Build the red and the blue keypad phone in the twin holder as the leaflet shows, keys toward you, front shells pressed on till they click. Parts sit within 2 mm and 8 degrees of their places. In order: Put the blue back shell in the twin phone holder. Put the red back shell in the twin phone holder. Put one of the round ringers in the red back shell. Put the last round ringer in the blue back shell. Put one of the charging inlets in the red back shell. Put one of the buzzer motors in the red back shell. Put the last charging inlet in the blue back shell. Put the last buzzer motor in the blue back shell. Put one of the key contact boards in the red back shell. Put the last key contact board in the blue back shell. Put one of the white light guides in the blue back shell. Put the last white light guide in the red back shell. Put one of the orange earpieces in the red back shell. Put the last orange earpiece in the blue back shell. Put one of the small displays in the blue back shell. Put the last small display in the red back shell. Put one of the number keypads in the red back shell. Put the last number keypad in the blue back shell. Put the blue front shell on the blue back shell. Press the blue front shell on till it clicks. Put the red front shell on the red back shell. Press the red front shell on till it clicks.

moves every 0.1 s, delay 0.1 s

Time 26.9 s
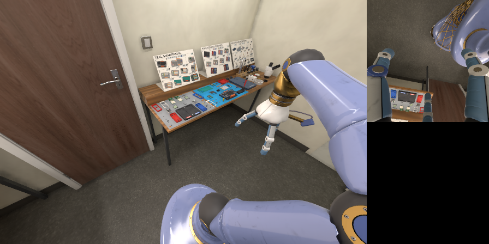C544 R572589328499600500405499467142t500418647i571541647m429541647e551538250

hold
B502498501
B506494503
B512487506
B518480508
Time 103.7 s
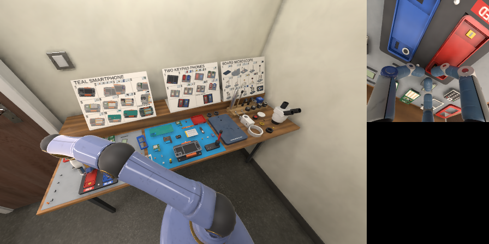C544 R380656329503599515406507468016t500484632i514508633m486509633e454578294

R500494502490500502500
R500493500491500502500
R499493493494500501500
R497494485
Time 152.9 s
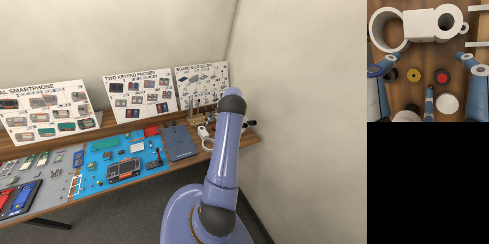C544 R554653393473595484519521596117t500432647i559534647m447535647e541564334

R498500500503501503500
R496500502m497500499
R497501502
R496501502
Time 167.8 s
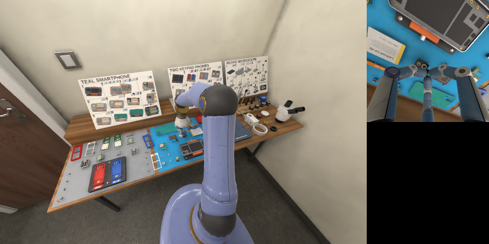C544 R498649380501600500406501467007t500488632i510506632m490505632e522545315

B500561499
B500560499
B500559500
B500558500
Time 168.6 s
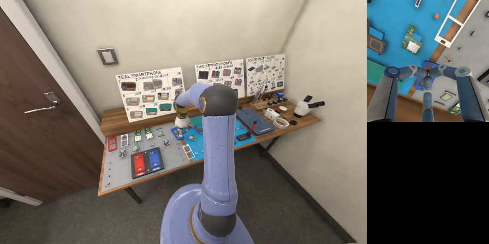C544 R498649380501600500406501467007t500488632i510506632m490505632e522545315

B500546500
B500543500
B500539500
B500535500
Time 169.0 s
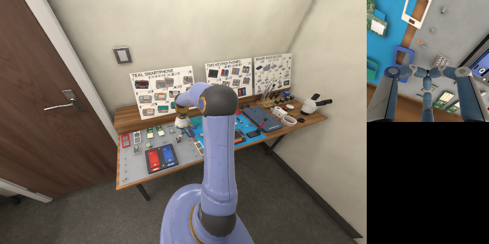C544 R498649380501600500406501467007t500489632i509506632m489505633e522545315

B500532500
B500529500
B500525500
B500520500
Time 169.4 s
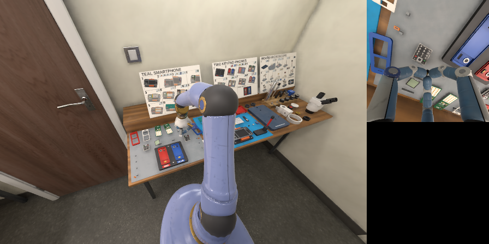C544 R498649380501600500406501467007t500489632i509506632m489505633e522545315

Ri499498498m502499498 B500517499
B500513500
B500509500
hold
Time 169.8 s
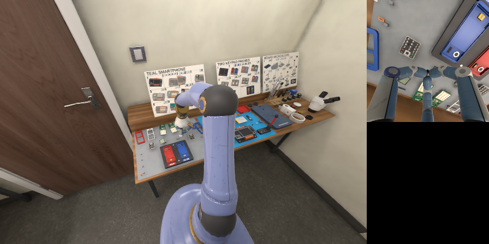C544 R498649380501600500406501467007t500489632i510506631m490505632e522545315

hold
R501500498
R501503490
R503506481
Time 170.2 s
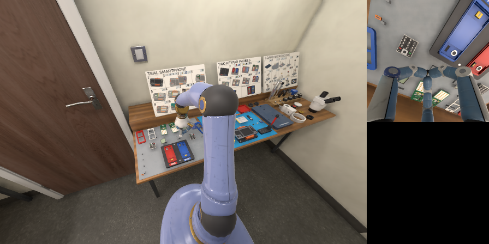C544 R498649380501600500406501467007t500489632i510506631m490505632e522545314

R504507472
R505508468
R504508473
R503508482
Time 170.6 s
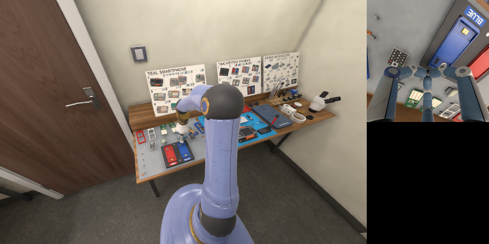C544 R499652370501600501406501467007t500489632i510505631m490505632e523541308

R501505492
R500502497
Ri499498500
hold
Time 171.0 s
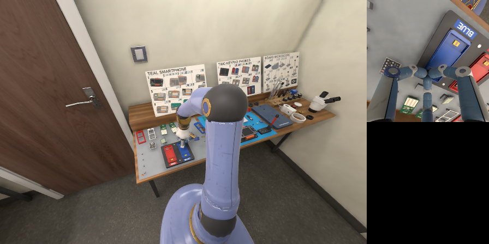C544 R500655365501600500406501467007t500489632i510505631m490505632e523540306

hold
hold
hold
R499499500
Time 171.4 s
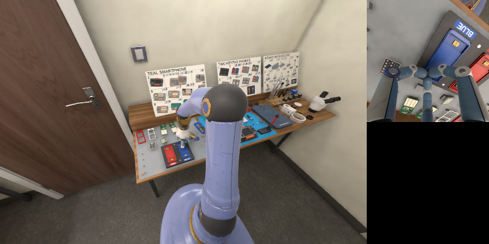C544 R500655365501600500406501467007t500489632i510505632m490505632e523540306

hold
hold
hold
R497502500
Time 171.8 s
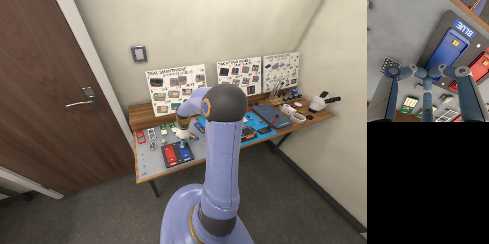C544 R500654365501600500406501467007t500489632i510505632m490505632e523540306

R494505500500499500500
R494506500
R497506500
R499504500500500501500
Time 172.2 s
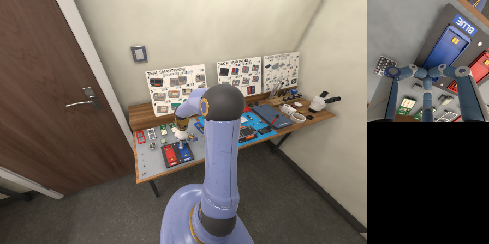C544 R498656365501600500406501466007t500489632i510505632m490505632e522541307

Ri498499498m502500499
hold
hold
Rt500501500i499500500m501500500
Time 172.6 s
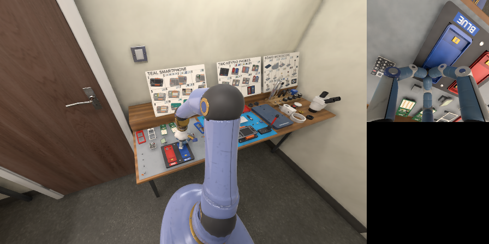C544 R498657365500600500406500466007t500489632i511505632m490505632e522541308

Rt500499500i500500501m500499500
Ri501500500m499500500
Rt500498500i502501500m498501500
Rt500496500i503502500m497502500
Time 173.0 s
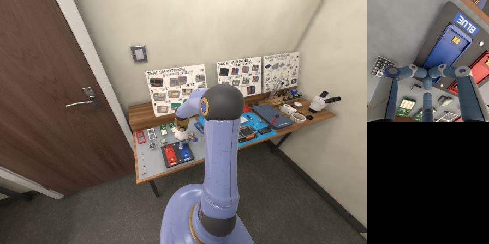C544 R498657365500600500406500466008t500488632i511505632m490505632e522541308

Rm497502500
hold
Ri501501500
R500498500
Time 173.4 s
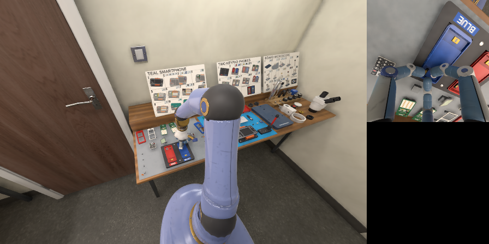C544 R498657365500600500406500466014t500485632i513507633m487507632e522541308

R500494500
R500490500
R500487500500500499500m500501500
R500489500
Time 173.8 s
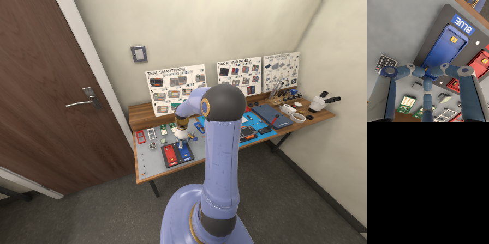C544 R498655365500600500406500466015t500484632i514507632m486507632e522541307

R500494500
Ri500501500
hold
hold
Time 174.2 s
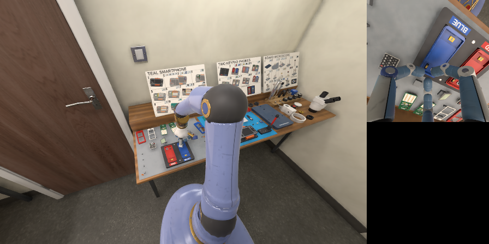C544 R498652365501600500406501466015t500484632i514508633m486508632e522540305

hold
hold
hold
R493497506500511500500t500496500i504502500m496502500
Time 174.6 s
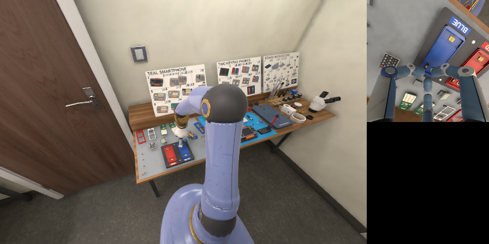C544 R498652365501600500406501466016t500484632i514508633m486508632e522540305

R485493513500522500500t500490500i508505500m491505500
R477493520500533500500t500485500i513507500m487507500
R472495524501541500500t500486503i513507503m487508503
R469498526501545500500t500491503m491505503
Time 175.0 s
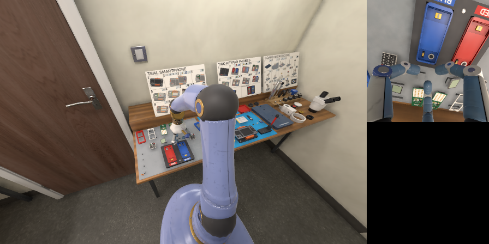C544 R492650370501600500400501494033t500475632i521512633m479512632e519542308

R468499526501547500500
R469500526501546500500
R468500527501547500500
R470500526501545500500
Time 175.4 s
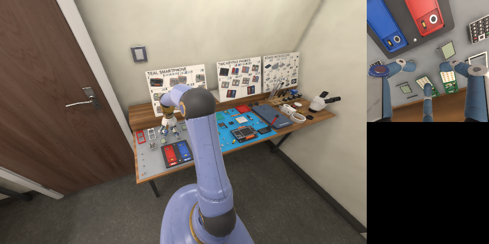C544 R477649382501600499424502565052t500466635i530517635m471517635e509548317

R472501523501542501500
R478501518502533501500
R484500513502523500500
R492500507501512500500
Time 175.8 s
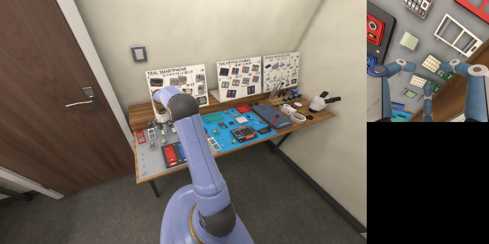C544 R467650390500600499465501594052t500466635i530517635m471517635e500556323

hold
hold
hold
R501511500
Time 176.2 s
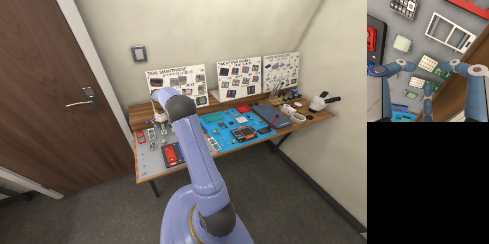C544 R465650392500600499475501597052t500466635i530517635m470517635e498558324

R501521500
R501525500
R500520500
R500512499
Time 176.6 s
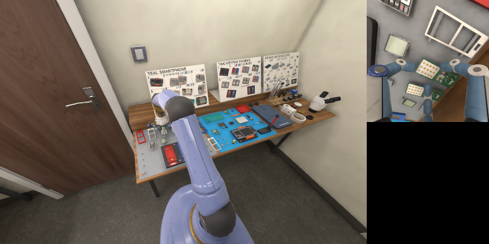C544 R465658392500600499475501597052t500466635i530517635m470517635e497560326

hold
hold
hold
hold
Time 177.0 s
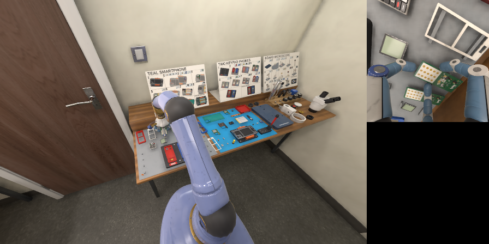C544 R465660392500600499475501597052t500466635i530517635m470517635e497561326

Rt500503497i498499497m502499497
Rt500506497i496498497m504498497
Rt500505498i496498498m504498498
Ri496498500m504498500
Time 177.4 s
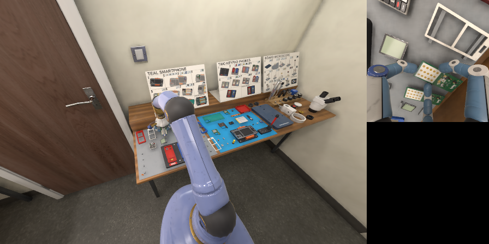C544 R465660392500600499475501597045t500470633i527515633m473515633e497561326

Ri497498500
Ri499500500m501500500
Rt500498500i497499498m503499498
Rt500500499i495498497m505497497
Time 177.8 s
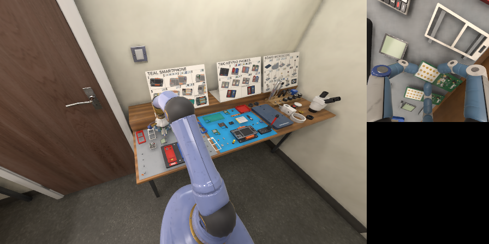C544 R465660392500600500475501597043t500471633i526514633m474515633e497561326

Rt500502498i493496497m507496497
Rt500503498i493497498
Rm507497498
hold
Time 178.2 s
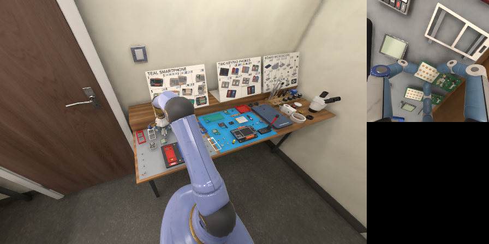C544 R465660392500600499475501597042t500470633i525513632m475513632e497561326

hold
R500496500
R500491500
R500487501
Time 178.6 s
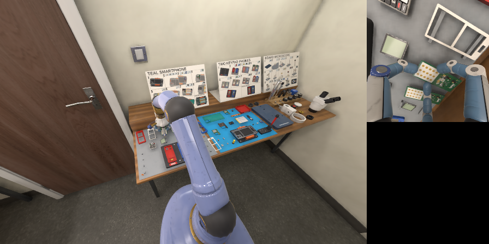C544 R465659392500600499475501597042t500470633i525513633m475513633e497561326

R500486500
R500491500
hold
hold
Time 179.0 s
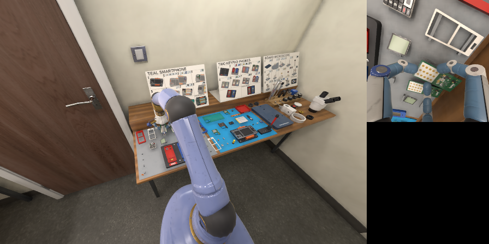C544 R465654392500600500475500597042t500470633i525513633m475513633e497559325

hold
R501490497
R503482492
R508483478499498500500
R512490465498497500500
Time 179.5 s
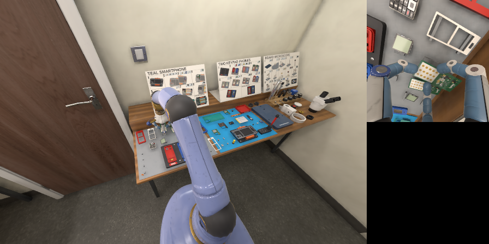C544 R465650390500600500475500597042t500470633i525513633m475513633e498557323

R514495457498497499500
R514498454497497499500
R514499454497496499500
R515499453497496500500
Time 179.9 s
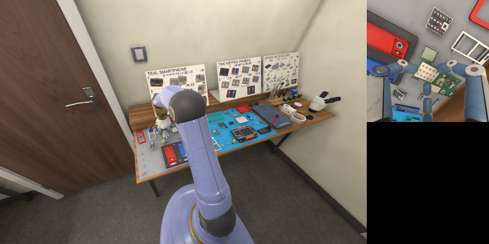C544 R471648374501600498471503596042t500470633i525513633m475513633e503547312

R515500453497497500500
R515502454497497499500
R514507458497497499500
R512512463497497499500
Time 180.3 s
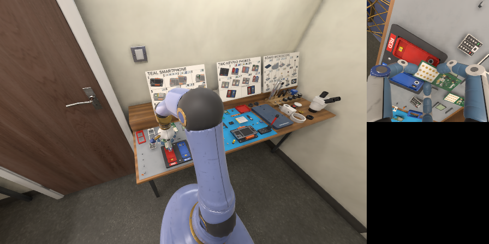C544 R477648355501600495466505594042t500470633i525513633m475513633e509539300

R509513473
R505510483499499500500
R503505491499499500500
hold
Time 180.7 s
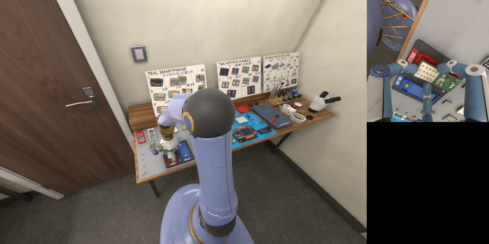C544 R481653343502600493463507593042t500470633i525513633m475513633e512537295

R500500500
hold
hold
R500501500500500502500
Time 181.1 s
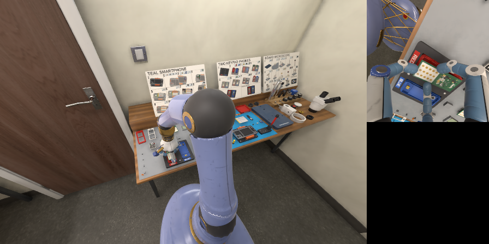C544 R482654342502600492463508592042t500470633i525513633m475513633e512537295

R500502500500501504500
R501502500499501505500
R501503501499501505500
R500504500500500505500
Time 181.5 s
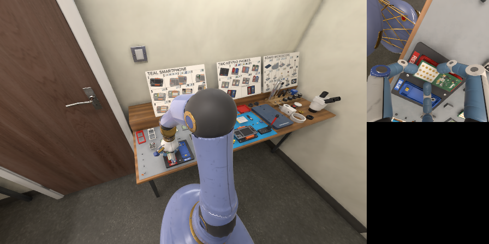C544 R482654342498600492463507593042t500470633i525513633m475513633e513537295

R500504500500500504500
R501502500500501502500
R501501500500502501500
R500500500500503500500
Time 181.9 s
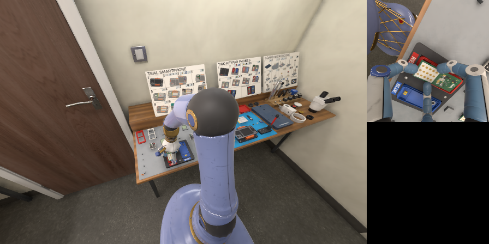C544 R482656342493599491463505593042t500470633i525513633m475513633e514537295

R500500500500502498500
R499500500500501496500
R499500500500500494500
R499500501500499493500
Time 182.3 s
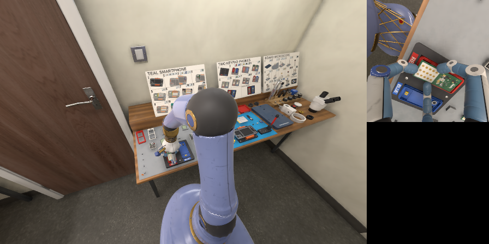C544 R481656342495600492466506594042t500470633i525513633m475513633e513537296

R499500502500499494500
R499500502500499496500
R500500501
hold
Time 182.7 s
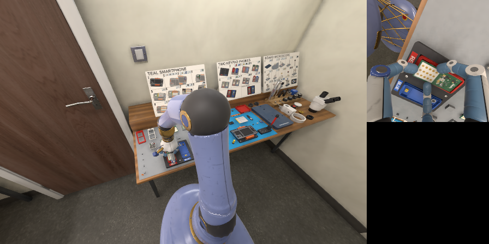C544 R481656342503600492466509593042t500470633i525513633m475513633e510538297

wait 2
Rt500503499i494498498m506498498
Rt500501501i498501501m502501501
Rt500497503i504504504m496504504
Rt500495503i506505504m494505504
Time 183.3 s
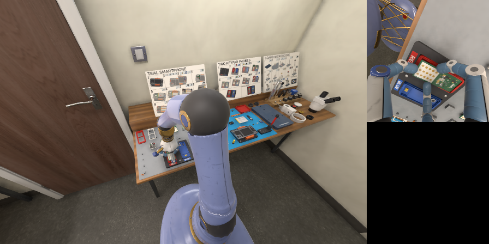C544 R481656342503600492465509593042t500470633i525513633m475513633e510538297

Ri507506504m493506504
Ri506505503
R500501500499500500500i506504502m495504502
Ri506504503m499501500
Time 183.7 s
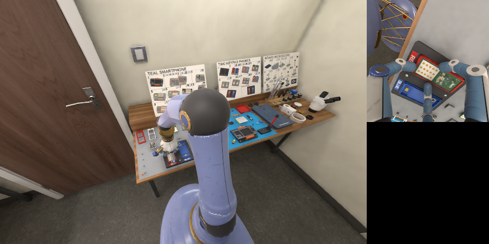C544 R481656343503600492465509593052t500465636i528516636m469518637e510538297

Ri503502501
Ri499500500
R500497500501500500500t500499501i498499499m501499500
R500493500503500501500
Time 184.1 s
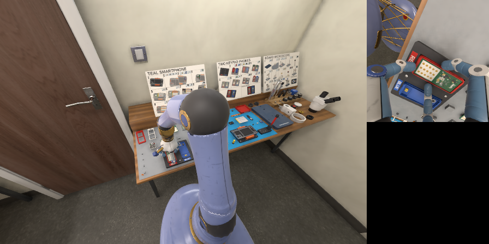C544 R481656342503600491465510593058t500465636i533519638m468519637e510538297

R500489499505500502500
R500487499506500502500
R500490499505500502500
hold
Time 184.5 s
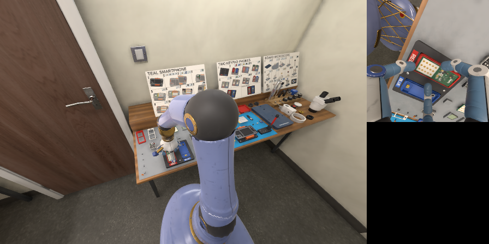C544 R481652343501600497465503594056t500464637i532519637m469518637e513536292

hold
hold
R501496512500499500500t500501500i498499500m501499500
R501493526t500503499i495497498m505497498
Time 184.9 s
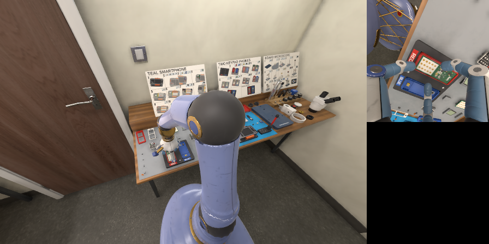C544 R481651342500600499465501594056t500464637i532519637m469518637e514536290

R502493539500498500500t500501499i499499500m501500500
R502495547500498500500t500502500i497498499m503498499
R502497552500498500500t500503499i496498498m503498498
R502500553500498500500
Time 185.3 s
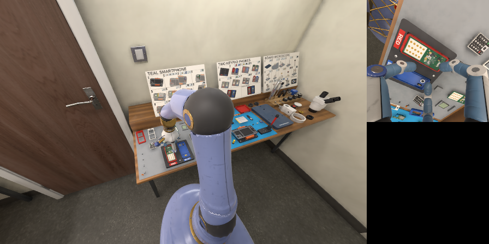C544 R482648357500600499463501593051t500466636i529517637m471517637e511539299

R502500553501497500500t500499500i502501500m498501500
R502501553t500497499i504502500m496502500
R501502552501498500500
R501503549501498500500m498501500
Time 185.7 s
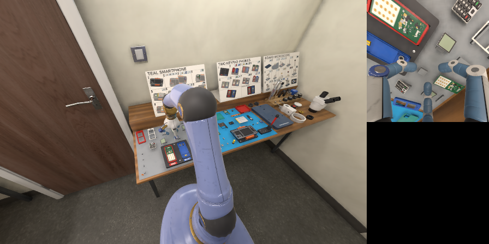C544 R482648380500600498460501592049t500467636i528516635m472516636e508547314

R502503539501498500500
R501503527
R500502514502499500500
R500501505
